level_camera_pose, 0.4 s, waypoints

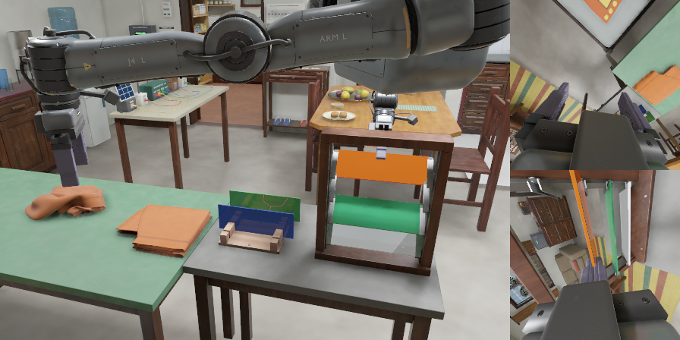R 378 457 1138, -22 64 -74, 18 77 61, 4. L -353 295 702, 0 100 0, -22 0 98, 94. Base. Camera 1527, -1 40 92, 100 2 0
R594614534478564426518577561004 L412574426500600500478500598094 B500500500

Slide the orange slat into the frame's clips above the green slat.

R592621527478565427518576562000
